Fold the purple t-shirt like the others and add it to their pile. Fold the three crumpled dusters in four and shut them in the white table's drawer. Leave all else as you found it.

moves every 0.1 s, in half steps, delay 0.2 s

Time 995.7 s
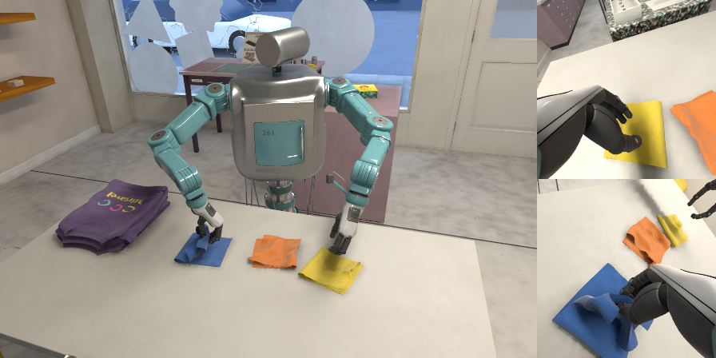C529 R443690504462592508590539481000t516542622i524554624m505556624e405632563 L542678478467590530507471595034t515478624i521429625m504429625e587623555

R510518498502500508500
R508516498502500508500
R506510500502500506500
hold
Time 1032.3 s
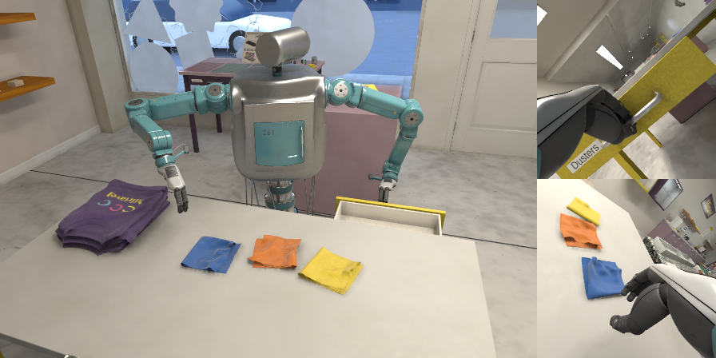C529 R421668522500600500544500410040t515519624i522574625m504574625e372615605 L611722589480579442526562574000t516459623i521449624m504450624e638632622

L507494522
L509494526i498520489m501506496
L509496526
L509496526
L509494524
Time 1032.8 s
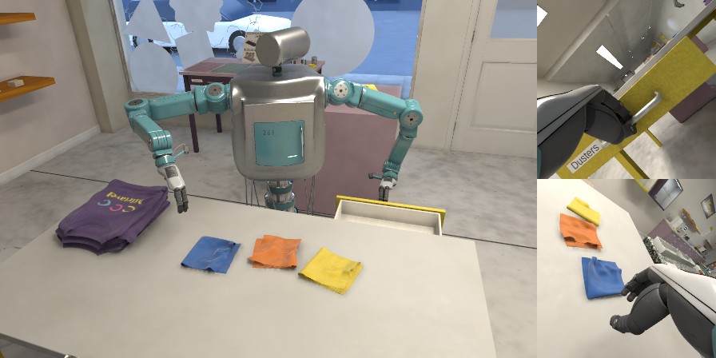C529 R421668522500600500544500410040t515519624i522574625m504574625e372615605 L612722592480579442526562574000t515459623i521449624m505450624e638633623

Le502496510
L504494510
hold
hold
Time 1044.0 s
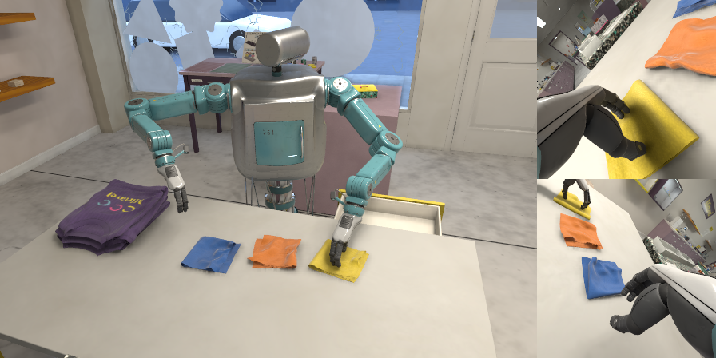C529 R421668522500600500544500410040t515519624i522574625m504574625e372615605 L550698488500600499549501587060t515490624i521416626m504416625e601644569

hold
L502502502t500501501i500499501
L508502510500498500500
L513502520500496500500
L517502525502494500500
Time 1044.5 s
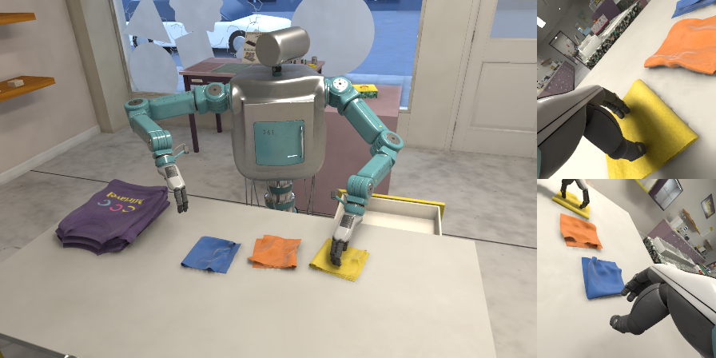C529 R421668522500600500544500410040t515519624i522574625m504574625e372615605 L551698489500600499549501587060t515491624i521416625m504415625e603644570

L517502527502494500500
L517502527500496500500t499501500
L517502527500496500500i501500500
L517504527500496500500
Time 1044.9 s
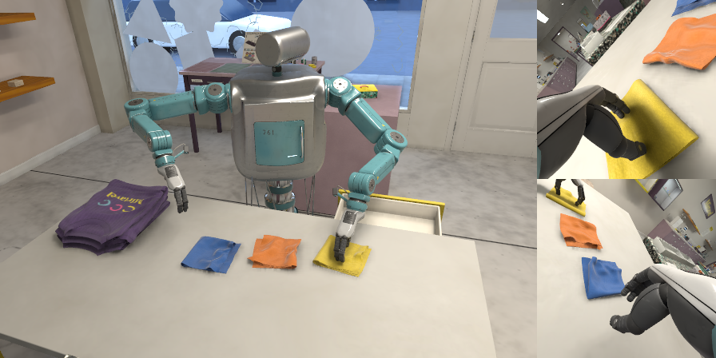C529 R421668522500600500544500410040t515519624i522574625m504574625e372615605 L554698494500600500546501589060t515491625i521416626m504415625e607645573

L517502525500494500500
L517502525m499501501
L517504527502496500500t500501500
L517502527502494500500
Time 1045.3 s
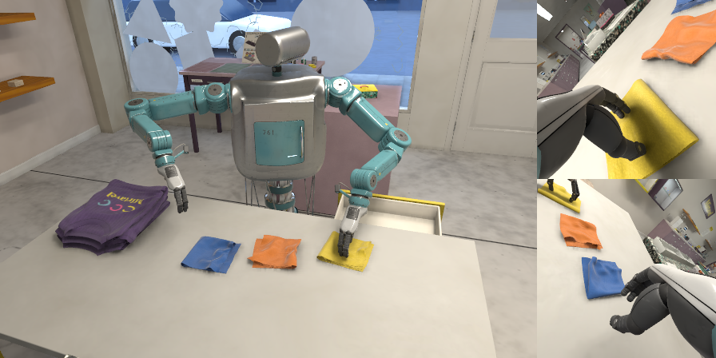C529 R421668522500600500544500410040t515519624i522574625m504574625e372615605 L558698500500600499542501591060t515491624i522416626m504415625e613645579

L517504527t501501500
L517504527500496500500m500501500
L517504527500494500500i499500500
L517504527
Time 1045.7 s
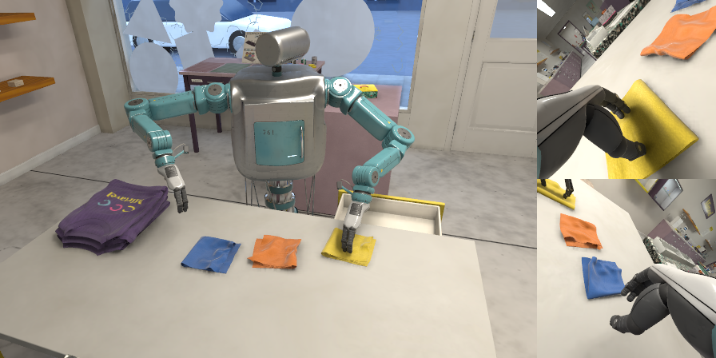C529 R421668522500600500544500410040t515519624i522574625m504574625e372615605 L561698504499600499540501592061t515491624i522416626m504415626e616645582

L517504527502496498500
L515504527m501501499e519490517
L513502526502496500500
L511502526
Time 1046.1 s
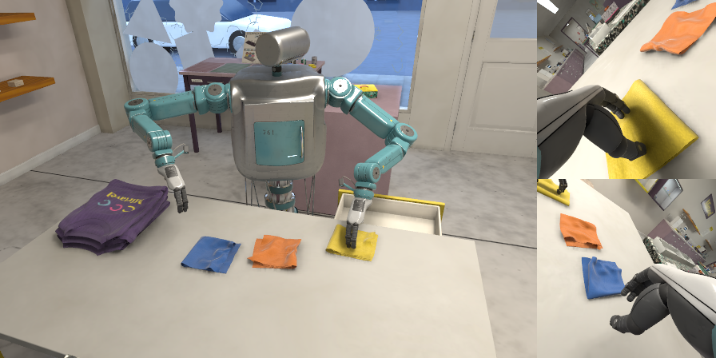C529 R421668522500600500544500410040t515519624i522574625m504574625e372615605 L564698510500600499536501593060t515491624i521416626m504416626e620644587

L511502526500498500500
L511502526500498500500t500500499i501500500
L511502526m500499500
L509502526500498500500
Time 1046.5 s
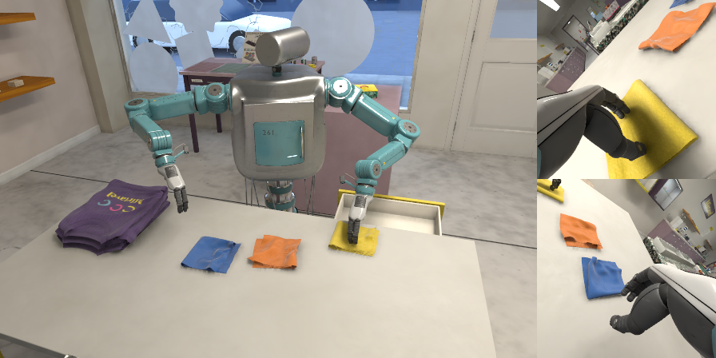C529 R421668522500600500544500410040t515519624i522574625m504574625e372615605 L567698515500600499535501594060t515491624i521416626m505416625e624642591

L509502526t500500501
L511502526502498500500
L511502526m499500501
L511502526500498500500i499501499
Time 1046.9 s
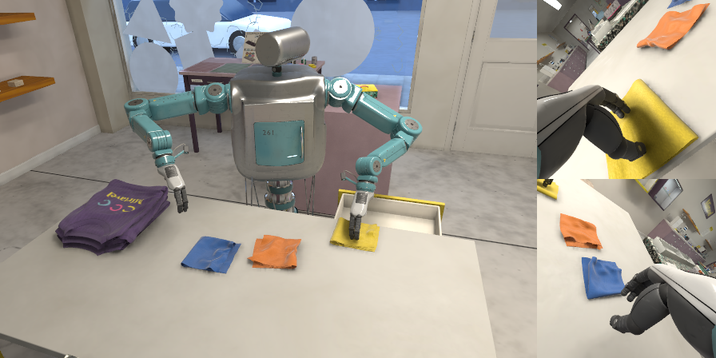C529 R421668522500600500544500410040t515519624i522574625m504574625e372615605 L569698522500600499533501594060t515490624i522415626m505415625e628641596

L509502526500498500500t500501500
L511504526m500501500
L511504526500498500500i500500501
L511502526t499502500
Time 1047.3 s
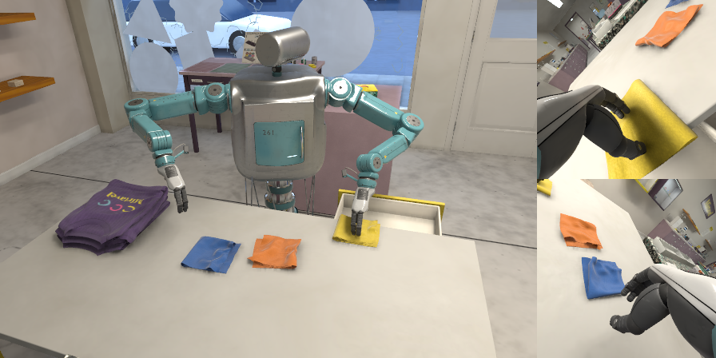C529 R421668522500600500544500410040t515519624i522574625m504574625e372615605 L571698527500600499532501595059t515490625i521416625m504415626e631639601

L509502524502498500500
L505502516t500501500
Lt500499500
hold
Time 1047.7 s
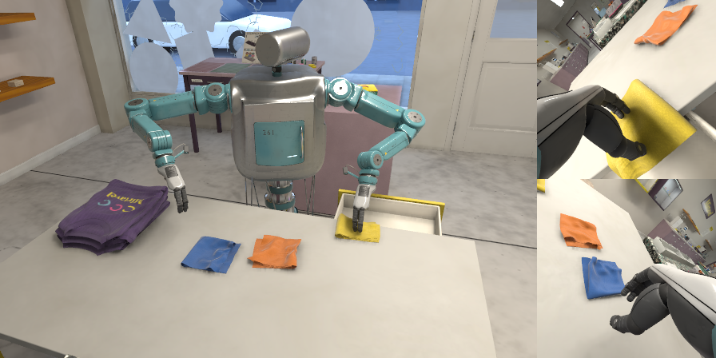C529 R421668522500600500544500410040t515519624i522574625m504574625e372615605 L573698532500600499531501595061t515491625i521416626m504415625e633637604

hold
Li500500499
Lm501502500
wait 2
Lm500501500
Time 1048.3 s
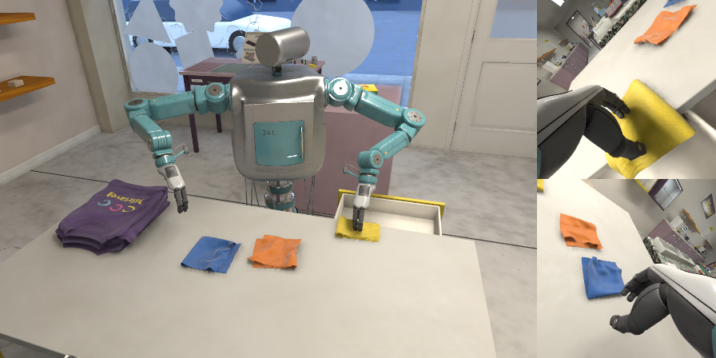C529 R421668522500600500544500410040t515519624i522574625m504574625e372615605 L573698532500600500531500595060t515491625i521416625m505416625e633637605

Li500500501
L500500500498500500500
L502492502496500502500
L504484506494500502500i500501500
L504482508492502502500t500495500i500504500m500502500
L504486512488502504500t500501500i500499500m499500500
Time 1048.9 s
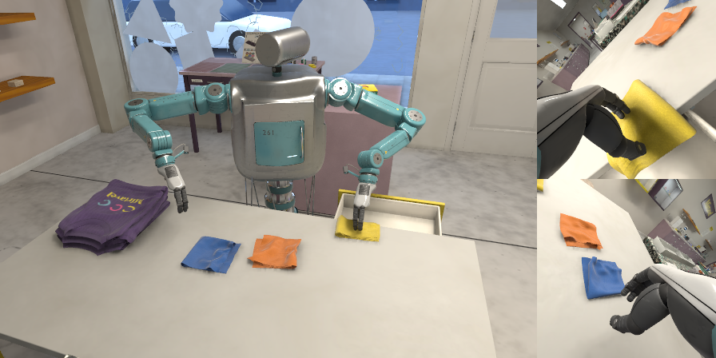C529 R421668522500600500544500410040t515519624i522574625m504574625e372615605 L573697533499600497531503595059t515491625i521416626m504417625e634635606

L507492520484500507500t500494500i500503500m500503500
L511496526478500507500t500500499i500500499m499500500
L511498528476500507500i500501500m501500500
L509500530476502509500m500499500
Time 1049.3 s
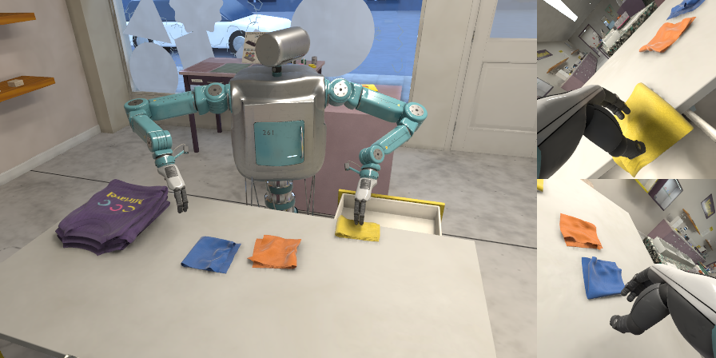C529 R421668522500600500544500410040t515519624i522574625m504574625e372615605 L575695536495599485531516594053t515487625i521419625m504419625e637631613

L509502530476502509500t500501500
L511502530476502507500t500500501i500501500m500501500
L511504530476500507500
L509506528474500507500t500499500
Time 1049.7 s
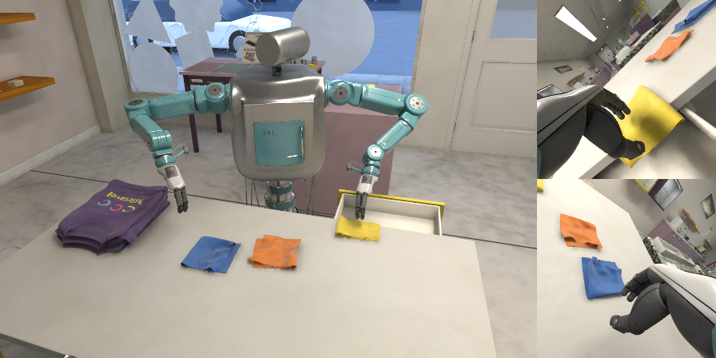C529 R421668522500600500544500410040t515519624i522574625m504574625e372615605 L577694541489595470530532590056t515488624i521418626m504418625e639627620

L507510522474502509500
L507512518474502509500t500499500i500501500
L505514518474500509500t500494500i500504500m500502500
L505516518472500509500t500499500i500501500m500501500e494526512
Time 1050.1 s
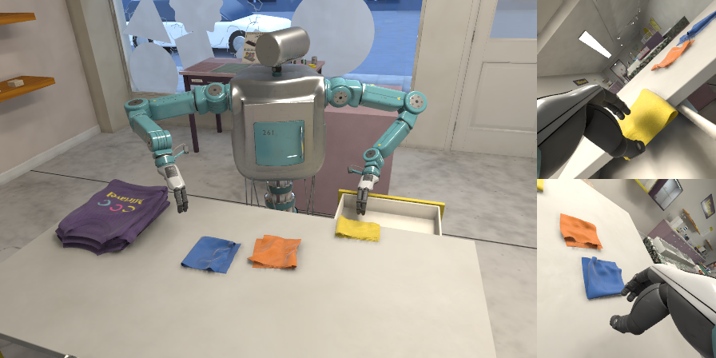C529 R421668522500600500544500410040t515519624i522574625m504574625e372615605 L578696546484587453529550582054t515487624i521419626m504419625e640625625

L505516516472500509500m500501500
L506516514474500509500t500501500m500501500
L503518516474500509500
L504514514478500509500
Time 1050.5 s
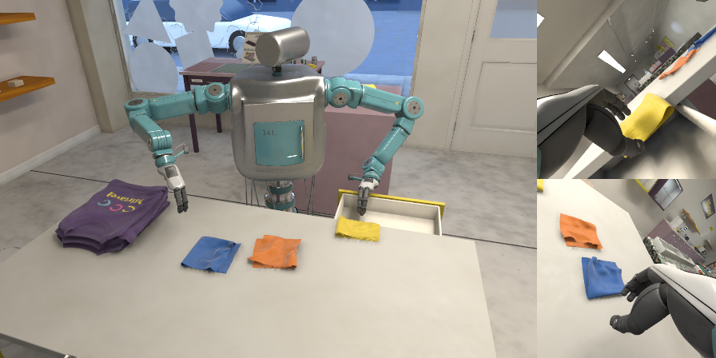C529 R421668522500600500544500410040t515519624i522574625m504574625e372615605 L580699550478573435524569569051t515486624i521420626m504420625e638632629

L502508510488500506500i500501500
hold
hold
L496502496t500502500i500498500m500498500
